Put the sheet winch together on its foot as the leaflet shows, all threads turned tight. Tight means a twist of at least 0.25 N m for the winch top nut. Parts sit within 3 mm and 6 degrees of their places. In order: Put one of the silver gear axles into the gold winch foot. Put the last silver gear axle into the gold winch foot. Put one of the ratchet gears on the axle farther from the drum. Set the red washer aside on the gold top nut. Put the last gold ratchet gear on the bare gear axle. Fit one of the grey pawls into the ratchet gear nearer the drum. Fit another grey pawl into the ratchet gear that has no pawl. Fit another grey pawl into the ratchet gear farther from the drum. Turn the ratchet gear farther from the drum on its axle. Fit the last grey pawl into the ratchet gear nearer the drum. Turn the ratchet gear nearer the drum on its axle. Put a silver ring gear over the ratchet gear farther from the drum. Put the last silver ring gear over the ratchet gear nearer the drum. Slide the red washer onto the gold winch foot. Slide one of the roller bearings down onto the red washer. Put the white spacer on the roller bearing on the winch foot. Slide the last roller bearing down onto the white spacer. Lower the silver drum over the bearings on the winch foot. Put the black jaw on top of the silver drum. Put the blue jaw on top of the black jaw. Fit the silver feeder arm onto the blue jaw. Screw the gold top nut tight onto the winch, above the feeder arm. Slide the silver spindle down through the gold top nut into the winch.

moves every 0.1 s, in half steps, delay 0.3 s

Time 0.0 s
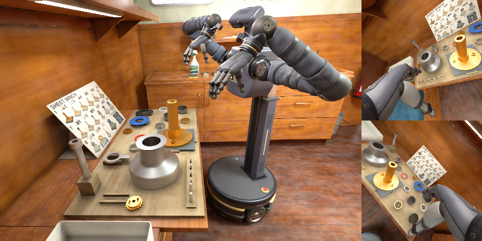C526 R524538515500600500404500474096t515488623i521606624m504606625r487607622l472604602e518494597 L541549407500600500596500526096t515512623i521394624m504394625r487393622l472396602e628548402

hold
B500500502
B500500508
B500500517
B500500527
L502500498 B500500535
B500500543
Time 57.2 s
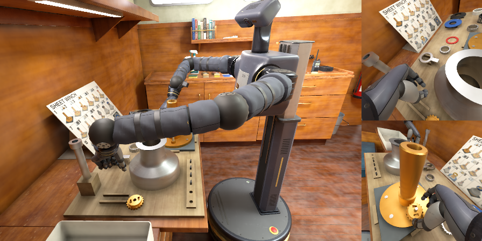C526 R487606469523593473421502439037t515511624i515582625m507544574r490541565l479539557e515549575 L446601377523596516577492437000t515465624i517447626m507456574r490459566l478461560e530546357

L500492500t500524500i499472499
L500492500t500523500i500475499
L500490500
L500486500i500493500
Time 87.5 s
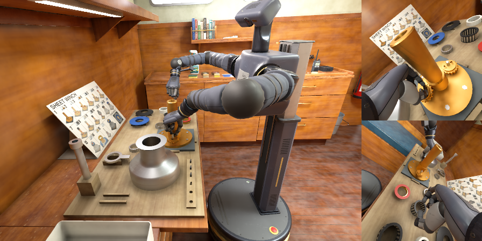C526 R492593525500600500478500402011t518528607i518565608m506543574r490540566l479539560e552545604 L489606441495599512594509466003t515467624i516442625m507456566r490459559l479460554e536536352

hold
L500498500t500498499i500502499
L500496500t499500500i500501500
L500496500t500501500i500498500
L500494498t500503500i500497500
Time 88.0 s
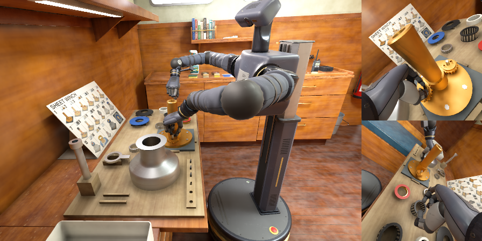C526 R492593525500600500478500402011t518528607i518565608m506543574r490540566l479539560e552545604 L489607441495599512594509466003t517468624i516442625m507456566r490458559l479460554e536537352

L499484490500506498500t501504500i500496500
L499474478499514496500t500507500i499491500m500500502r500500502l500500502
L502478454494530501500t499504500i499492500m500501503r500500503l500500503e553470465
L511488433487546508500t499503500i499494500m500502504r500500504e573482454
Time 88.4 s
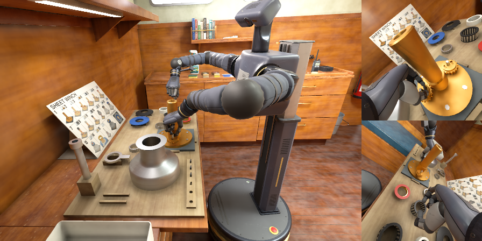C526 R492594525500600500478500402011t518528607i518565608m506543574r490540566l479539560e552545604 L489606441495599512594508466007t516470624i516440625m507456566r490458559l479460554e537535351

L526502431484558516500m500501504l500500503e582510451
L539512441481562520500m500500502e579532454
L544520446481562522500m500500502r499500502e580534459
L544524447481560522500m500500502l500500501
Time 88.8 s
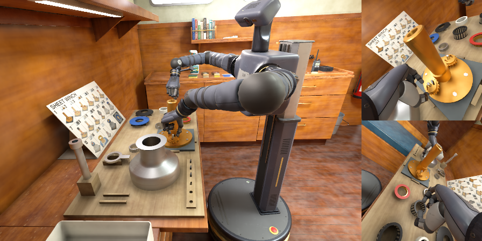C526 R492593525500600500478500402011t518528607i518565608m506543574r490540566l479539560e552544604 L490602430495600506582508443015t516475624i515432625m507458570r490459562l478460556e551533343

L544526447483558524500
L543528449487558524500m500499501r500501501e582540475
L543528451489558525500m499499501l501501501e579546481
L541530451489556525500r500501501
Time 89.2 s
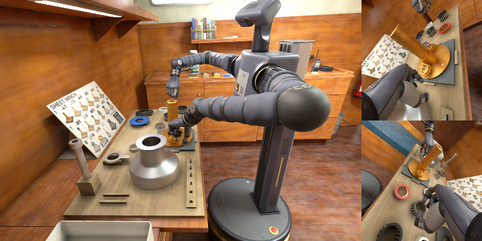C526 R492594525500600500478500402011t518528607i518565608m506543574r490540566l479539560e552544604 L499606418480598499547509412016t516476624i515431625m507458573r490459564l478460558e568540335

L529528464491548521500m500499501
L515526480496534516500r500500501
L505518493499520508500
L500510498497510504500
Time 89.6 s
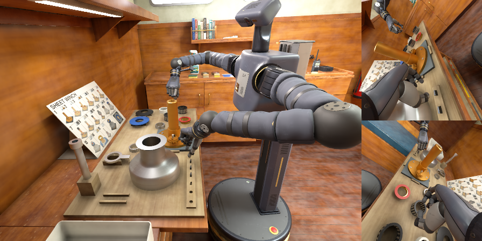C526 R493593525500600500478500402011t518528607i518565608m506543574r490540566l479539560e552544604 L507612407463593503508506401016t516476624i515431625m506457573r490460565l479461559e583547332

hold
L502500500500500500500
hold
hold
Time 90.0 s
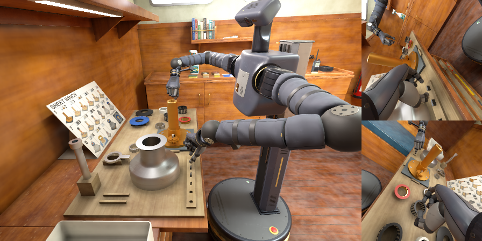C526 R492593525500600500478500402011t518528607i518565608m506543574r490540566l479539560e552544604 L508615406458590506494504400017t516476624i515431625m507456574r490460566l479461560e583547332

hold
L500508500500502500500t499496500i500505500
L500514500500504500500
L500516500i500505500
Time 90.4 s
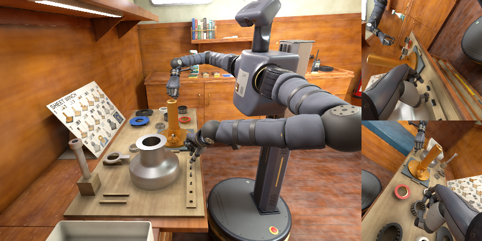C526 R492593525500600500478500402011t518528607i518565608m506543574r490540566l479539560e552544604 L508615406458591507495505400017t516476624i515431625m507456574r490460566l479461560e584548332

L500512500t500497501i500505500
Lt500497500i500505500
Lt500496500i500506500
Lt501495500i501506500
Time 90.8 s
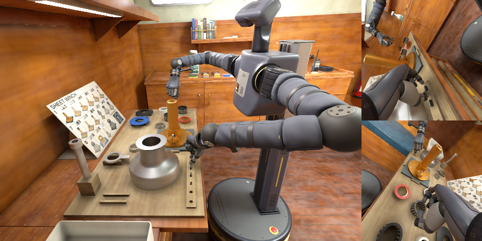C526 R492593525500600500478500402011t518528607i518565608m506543574r490540566l479539560e552544604 L508618406458591507493505400010t515472624i515437626m507456574r490460566l479461560e582548333

Lt500496500i501506500
Lt500499500i500503499
Lt501495498i501506497m500500499r500500499l500500499
Lt501496499i501505498m500500497r500500497l500500497
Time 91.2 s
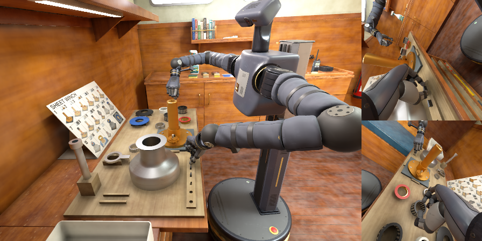C526 R492593525500600500478500402011t518528607i518565608m506543574r490540566l479539560e552544604 L509618406458591507493505400004t515468625i516442626m507456574r490460566l479461560e582548333

Lt501494499i501506499
Lt500494499m500500497r500500497
Lm500500497r500499498l500499498
hold
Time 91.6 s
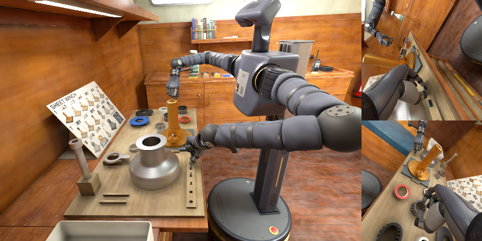C526 R492593525500600500478500402011t518528607i518565608m506543574r490540566l479539560e552544604 L508618406458591507493505400003t515468624i516443626m507456572r490460564l479461557e582548333

hold
L500492500
L500482500
L500466500500498498500
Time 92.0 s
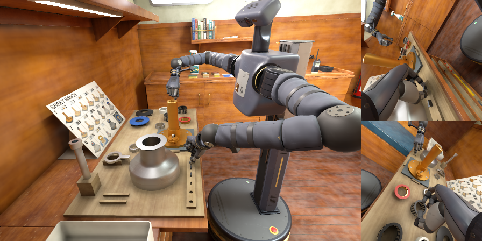C526 R492593525500600500478500402011t518528607i518565608m506543574r490540566l479539560e552544604 L509618406458591507493505400003t515468625i516443626m507456569r490459562l478460556e582548333

L499452504499494496500
L494432525496486487500
L489414549491478477500
L486408571489472474500e411450514
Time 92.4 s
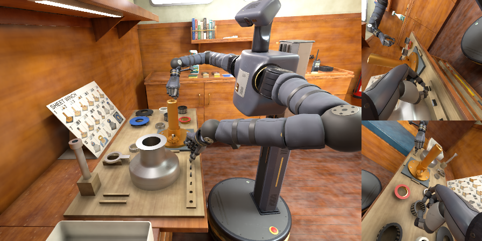C526 R492593525500600500478500402011t518528607i518565608m506543574r490540566l479539560e552544604 L508613406459591507494505400003t515468625i516443626m507456569r490459562l478460555e583548332

L488408585487470478500e393430528
L491412594486470482500e385414545
L496416598488468486500e389404561
L498424603487462494500e394394582
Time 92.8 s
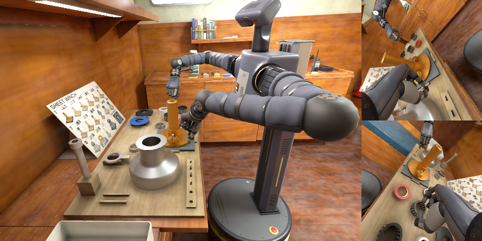C526 R492593525500600500478500402011t518528607i518565608m506543574r490540566l479539560e552544604 L507593419475596493513496401003t515468625i516443626m507456569r490459562l478460555e567537336

L499438609485458504500e399388605
L494466616486452512500e401392634
L487494619489448519500e405404662
L476528614493446521500e408434681
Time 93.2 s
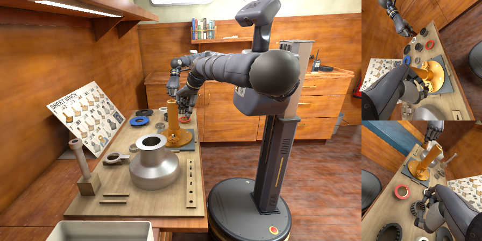C526 R492593525500600501478501402011t518528607i518565608m506543574r490540566l479539560e552544604 L506577440483596477538485409003t515468625i516443626m507456569r490459562l478460555e544515353

L464554602495444522500e416472686
L447578565499444522500t502495499m500500499r500500499e429514660
L435592529503444525500e441544617
L444588498509452521500t502494498i501506498l501500499e448574557
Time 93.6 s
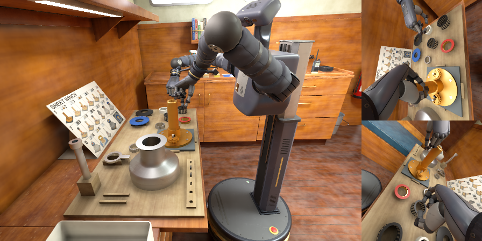C526 R493593525500600500478500402011t518528607i518565608m506543574r490540566l479539560e552544604 L501581464481591463572487432003t515468625i516443626m507456569r490459562l478460555e525501390

L462578485514464518500t501493498i501507498m500500499r500500499e453596508
L480562483511480512500t500494498i501506498e464590485
L495546491t500495499i501505498e479560493
L500526498
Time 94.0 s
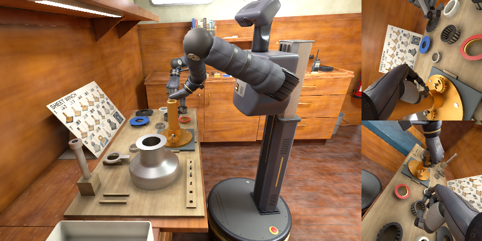C526 R492594525500600500478500402011t518528607i518565608m506543574r490540566l479539560e552544604 L490598467481590461592502461003t516468625i516443626m507456568r490459561l479460555e513515405

L502510500500500500500
hold
hold
hold
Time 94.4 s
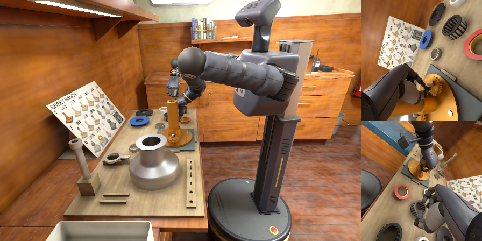C526 R492593525500600500478500402011t518528607i518565608m506543574r490540566l479539560e552544604 L489605466480590462593505464004t516469625i516443626m507456567r490459560l479460555e510523404

hold
hold
L495500503497490494500
L493500505494480487500
L495500505495484489500
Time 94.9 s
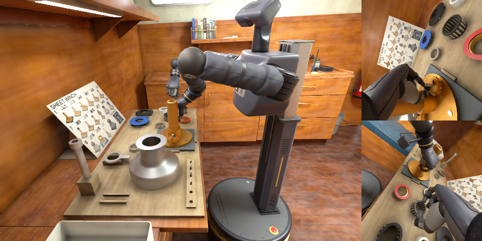C526 R492593525500600500478500402011t518528607i518565608m506543574r490540566l479539560e552544604 L489605465480591462593505464004t516469625i516443626m507456567r490459560l479460555e510523404

L499502504
L502504500
L500504498
L500506498
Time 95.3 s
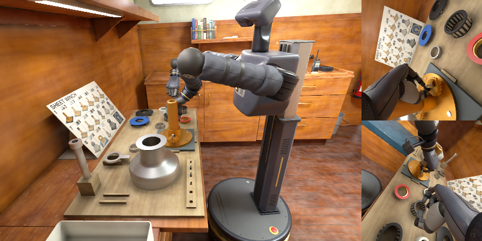C526 R492594525500600500478500402011t518528607i518565608m506543574r490540566l479539560e552544604 L488605466490590458596498473004t516469625i516443626m507456567r490459560l479460555e510524407

L500506500
hold
hold
L500500500
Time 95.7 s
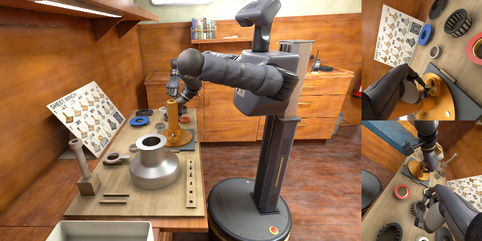C526 R492593525500600500478500402011t518528607i518565608m506543574r490540566l479539560e552544604 L489606466490590458596498473004t516469625i516443626m507456567r490459560l479460555e510524408

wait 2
Lt500497499i500502499
L500498500t501500500i500501500
L500496500t500502500i500499500
L500492500t500503500i500497500
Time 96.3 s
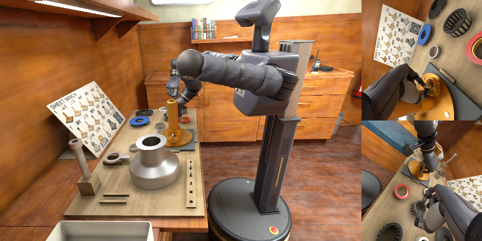C526 R492593525500600500478500402011t518528607i518565608m506543574r490540566l479539560e552544604 L489606466490590458596498473004t516469625i516443626m507456567r490459560l479460555e510525408

L502482500496506499500t500504500i500496500
L506468501492512497500t500507500i499490500m500500502r500500501l500500501
L524448503487526492500t500505500i499490500r500500502l500500502
L544434504484542486500m500499503r500499503l500500503e523444479
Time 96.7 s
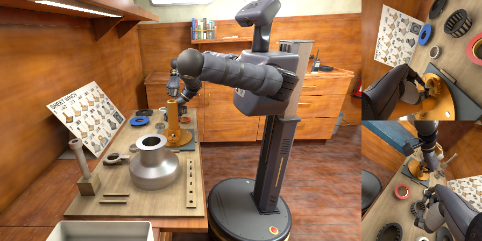C526 R492594525500600500478500402011t518528607i518565608m506543574r490540566l479539560e552544604 L489604466489590457596498471008t516472625i516441626m507456567r490459560l479460555e510523407

L566424493491554479500t499500500m500500502r500500503l500500502e534440444
L581420473500558474500m500500502l500500502
L575430438508558469500m499500502r500500502
L560448405513554463500m499500502r500500502
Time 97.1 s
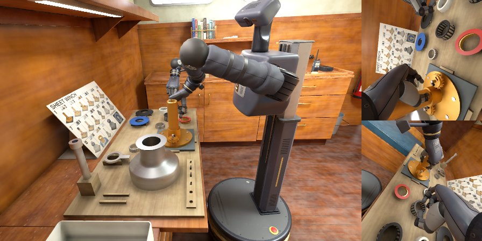C526 R492594525500600500478500402011t518528607i518565608m506543574r490540566l479539560e552544604 L497591466485587453583485447018t516476625i515431626m507456570r490459563l478460557e515513401

L537474382517548462500m500500502l500501501
L518500373521542465500m500500502r500501501
L503524373524536471500
L495540376525530477500m500500501l501500501
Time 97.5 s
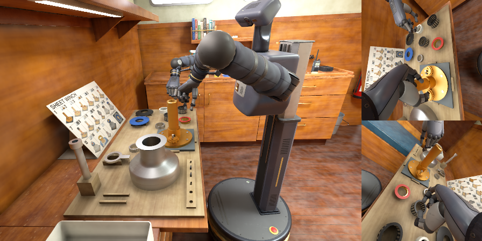C526 R492593525500600500478500402011t518528607i518565608m506543574r490540566l479539560e552544604 L510580449490593466550475417018t515476625i515430626m506456573r490459566l478460558e530516366

L492554380524528485500e618584417
L490562384523526491500e609564442
L489568389521526497500
L490574396520526499500
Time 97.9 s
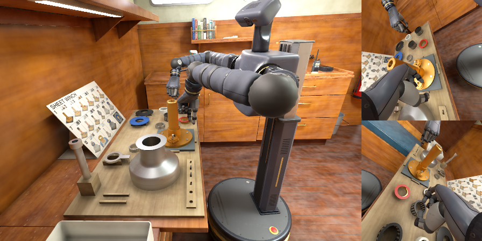C526 R492593525500600500478500402011t518528607i518565608m506543574r490540566l479539560e552544604 L510588423500599485525485404018t515476625i515430626m506456574r490460566l479461560e555536340

L493580408516526500500
L492580424514526502500
L494570455508522503500
L499554480504514503500
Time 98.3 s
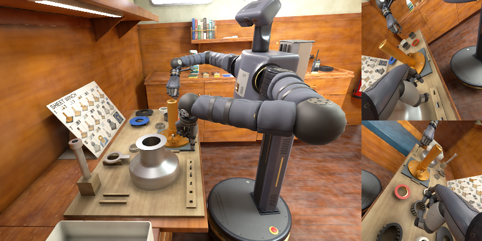C526 R493593525500600500478500402011t518528607i518565608m506543574r490540566l479539560e552544604 L508603402501600500508500400018t515476625i515430626m506456574r490460566l479461560e571546334

L501528496502508500500
L500508500
hold
hold
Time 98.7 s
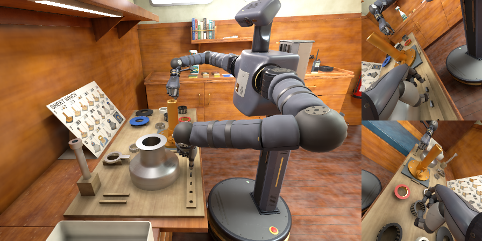C526 R492593525500600500478500402011t518528607i518565608m506543574r490540566l479539560e552544604 L507615396500600505496505400018t515476625i515430626m506456574r490460566l479461560e570548334

hold
L498508502500498502500t500493500i500506500
L497516504500496502500
L498516502500496502500t500493500i500506500
L500512500t500494500i500507500
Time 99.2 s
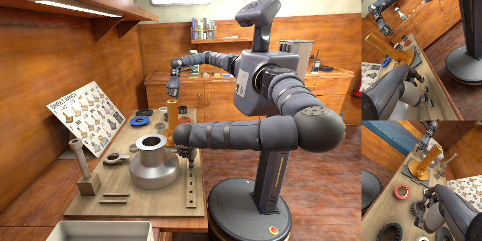C526 R492593525500600500478500402011t518528607i518565608m506543574r490540566l479539560e552544604 L507616396500600505496505400016t515475625i515431626m506456574r490460566l479461560e570549334

Lt500494500i500506500
Lt500494500i501507500
Lt500493499i501506499
Lt501494498i501506498l500500499
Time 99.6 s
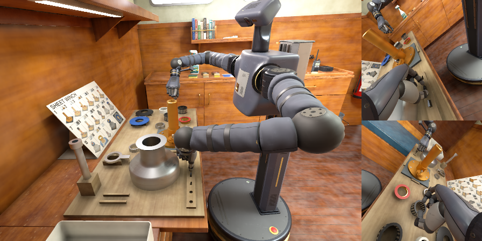C526 R493593525500600500478500402011t518528607i518565608m506543574r490540566l479539560e552544604 L507618396499600505498505400004t515467625i515440626m506456574r490460566l479461560e570549334

Lt501492497i501507497m500500497r500500497l500500497
hold
Lm500500497r500500497
Lm500500497r500500497l500500498
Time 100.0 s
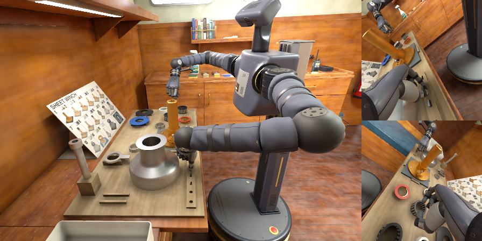C526 R493593525500600500478500402011t518528607i518565608m506543574r490540566l479539560e552544604 L507618396499600505498505400003t515467625i516442626m506456574r490460566l479461559e570549334

L500502502
Li501505499m500500497r500499497l501499498
hold
hold
L500494500m500500498r499499499l500499499
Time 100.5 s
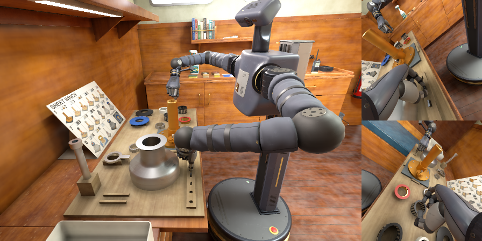C526 R493593525500600500478500402011t518528607i518565608m506543574r490540566l479539560e552544604 L507618396499600505498505400003t515467625i516442625m506456569r490460561l479460555e570549334

L500484500
L500472500500502500500
L501464504500510502500
L503462521499526504500e477486503
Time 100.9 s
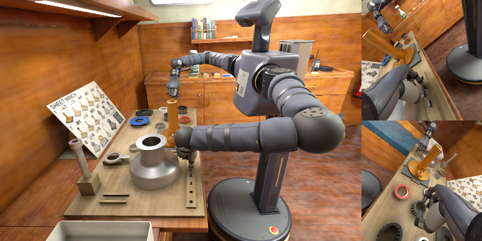C526 R492594525500600500478500402011t518528607i518565608m506543574r490540566l479539560e552544604 L507617396499600505498505400003t515466625i516442626m506456567r490459559l479459554e570549334

L506466541497542506500e456486510
L510464576495556507500e430482523
L514462605495566509500
L515462621492570511500
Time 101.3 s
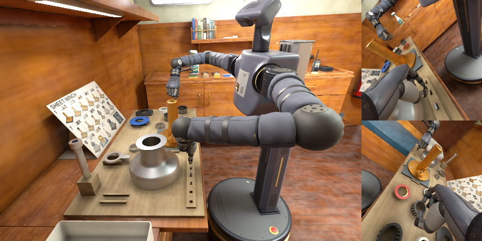C526 R493593525500600500478500402011t518528607i518565608m506543574r490540566l479539560e552544604 L507609400497600504480504402003t515466625i516442626m507456566r490458559l479459554e566547335

L515466625490568511500
L513468627488568511500e373470589
L511472627488568511500e376462608
L504476628487568506500e381464633
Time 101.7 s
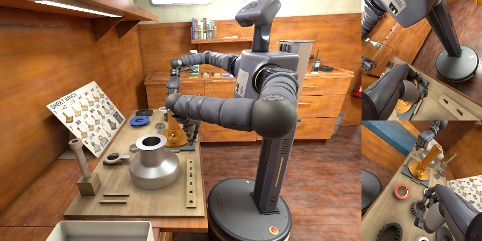C526 R492593525500600500478500402011t518528607i518565608m506543574r490540566l479539560e552544604 L510602424491600501436495424003t515466625i516442626m507456566r490458559l479459554e543543346

L493482626486568502500e389478656
L472492617486568496500e408494665
L451502604489568488500e430508668
L426508579496566483500e452524657
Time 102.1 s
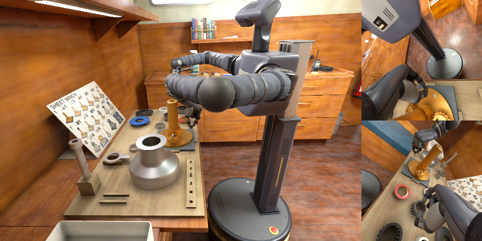C526 R493594525500600501478501402011t518528607i518565608m506543574r490540566l479539560e552544604 L511597448486599498410486460003t515466625i516442626m507456566r490458559l479459554e523537365

L414510555501562480500e473528638
L429516531503552478500
L454522514502540482500
L478530501501524490500
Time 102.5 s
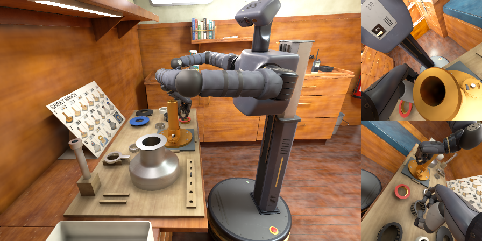C526 R492594525500600500478500402011t518528607i518565608m506543574r490540566l479539560e552545604 L497597469496600498401496514003t515466625i516442626m507456566r490458559l479459554e507540407

L492534497500510498500t502492498i500506498
L498524498
hold
hold
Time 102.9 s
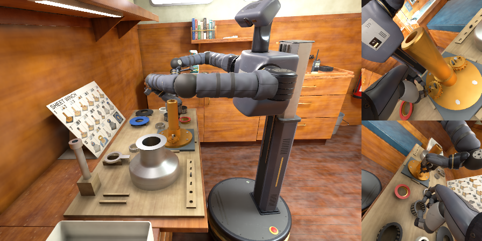C526 R492593525500600500478500402011t518528607i518565608m506543574r490540566l479539560e552545604 L491603471505600499406505533002t515466625i516442626m507456566r490458559l479459554e506546418

hold
L500500498
hold
hold
hold
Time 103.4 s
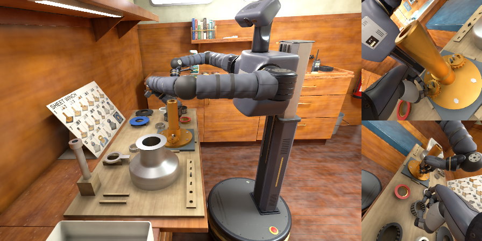C526 R492593525500600500478500402011t518528607i518565608m506543574r490540566l479539560e552545604 L491604471505600499406505533002t516466625i516441626m507456566r490458559l479459554e506546418

L502502500505506493500
L502502500508508487500
L502504500508506489500
hold
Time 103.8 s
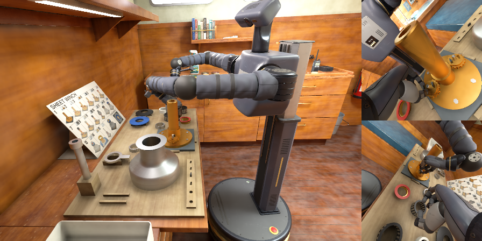C526 R492593525500600500478500402011t518528607i518565608m506543574r490540566l479539560e552545604 L491605471507600500406506535002t516466625i516441626m507456566r490458559l479459554e506547418

L500504498500500500500
L500506498t500493498i501507498
L500508500
L500506500
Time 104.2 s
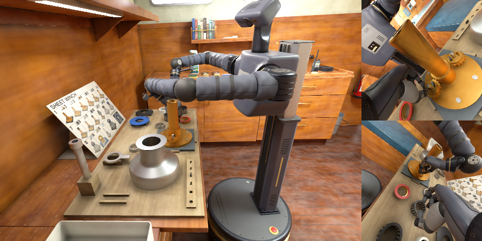C526 R492593525500600500478500402011t518528607i518565608m506543574r490540566l479539560e552545604 L492605471511599503408509538002t516466625i516441626m507456566r490458559l479459554e506549419

hold
hold
hold
hold
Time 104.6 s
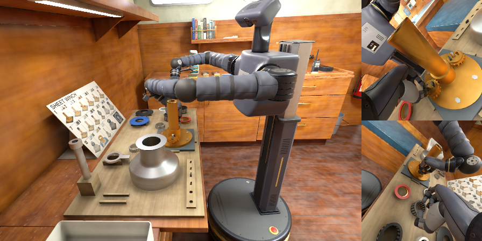C526 R493593525500600500478500402011t518528607i518565608m506543574r490540566l479539560e552545604 L492606471511599503408509537002t516466625i516441626m507456566r490458559l479459554e506549419

L500500500
L500494500
L500494500
L500496498
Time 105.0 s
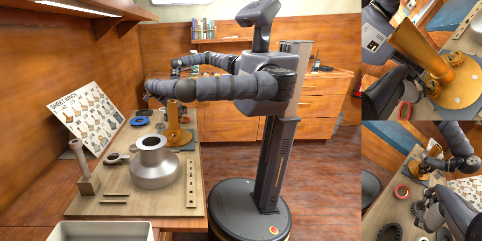C526 R492594525500600500478500402011t518528607i518565608m506543574r490540566l479539560e552545604 L492606471511599503408509537002t516466625i516441626m507456566r490458559l479459554e506549419

hold
hold
hold
hold
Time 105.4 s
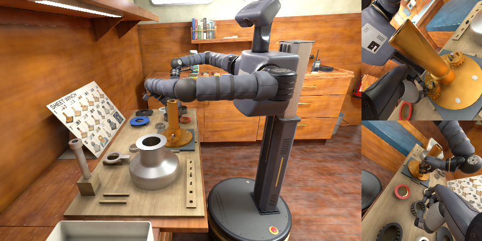C526 R492593525500600500478500402011t518528607i518565608m506543574r490540566l479539560e552545604 L492605471511599503408509537002t516466625i516441626m507456566r490458559l479459554e506549418

hold
L502500502499496504500e501486494
L504500503497492508500e499484492
L504500501497494508500
hold
L500502500
L500506500
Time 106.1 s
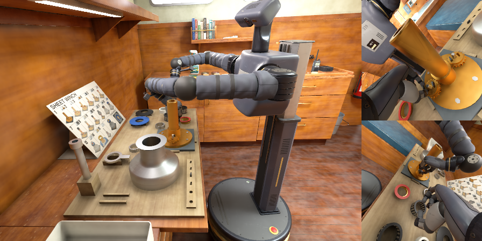C526 R492593525500600500478500402011t518528607i518565608m506543574r490540566l479539560e552545604 L492605471508600502406506534002t516466625i516441626m507456566r490458559l479459554e506547417

L500508500
L500506500
hold
Lt499493498i501508497
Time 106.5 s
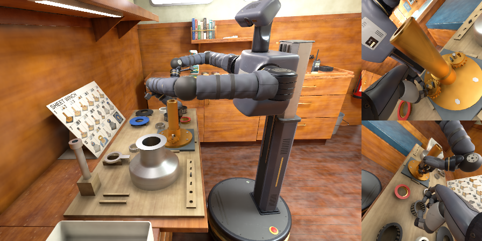C526 R492594525500600500478500402011t518528607i518565608m506543574r490540566l479539560e552545604 L492606471507600502406506534002t516466625i516441626m507456566r490458559l479459554e506547417

hold
hold
hold
L502504500
